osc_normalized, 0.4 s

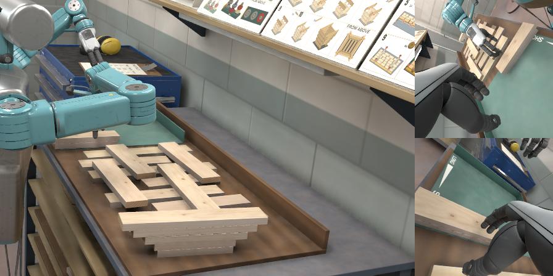R 411 174 84, 0 0 -100, 40 92 0, 69, tips 15 5 124, 21 88 126, 4 89 125. L 478 444 214, 34 0 -94, 0 100 0, 40, tips 15 -19 124, 21 -74 125, 4 -75 125. Base. Camera -123 -1660 696, 42 85 -31, 90 -42 10

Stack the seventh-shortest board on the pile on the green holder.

[0.089, -0.261, 0.013, -0.001, 0.002, -0.452, -0.44, 0.000, 0.000, 0.000, 0.000, 0.000, 0.000, 0.000, 0.000, 0.000, 0.000, 0.000, 0.000, 0.000, 0.000, 0.000, 0.16, 0.000, 0.000, 0.000, 0.000, 0.000, 0.000, 0.000, 0.000, 0.000, 0.000, 0.000, 0.000]
